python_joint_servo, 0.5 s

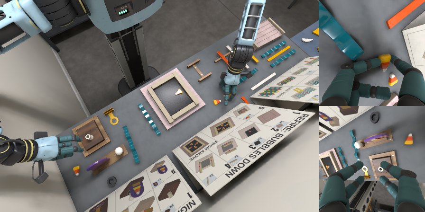R joints 107 92 -108 94 -69 82 -74, 419 -449 172, 10 37 -92, -26 -89 -38, 35, tips 19 -25 131, 19 26 132, -19 25 131, -19 -25 131. L joints 88 53 -122 94 -99 34 11, 530 240 -4, 31 -22 -92, 76 -53 38, 19, tips 18 44 132, 19 9 117, -19 21 85, -19 92 115. Torso joints 781. Base. Camera 616 -210 739, -27 16 -95, 55 84 -1
right.servo_j([1.863, 1.606, -1.892, 1.635, -1.205, 1.425, -1.293])
right.gripper.move(0.035)
right.move_thumb(0.019, -0.025, 0.131)
right.move_index(0.019, 0.026, 0.132)
right.move_middle(-0.019, 0.025, 0.131)
right.move_ring(-0.019, -0.025, 0.131)
left.servo_j([1.544, 0.920, -2.135, 1.640, -1.724, 0.599, 0.193])
left.gripper.move(0.019)
left.move_thumb(0.018, 0.044, 0.132)
left.move_index(0.019, 0.009, 0.117)
left.move_middle(-0.019, 0.021, 0.085)
left.move_ring(-0.019, 0.092, 0.115)
torso.move(0.781)
base.move(0.000, 0.000, 0.000)

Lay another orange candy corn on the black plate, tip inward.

right.gripper.move(0.036)
right.move_index(0.019, 0.026, 0.131)
left.servo_j([1.590, 0.953, -2.121, 1.686, -1.707, 0.652, 0.187])
left.gripper.move(0.004)
left.move_thumb(0.018, 0.041, 0.132)
left.move_index(0.019, 0.012, 0.115)
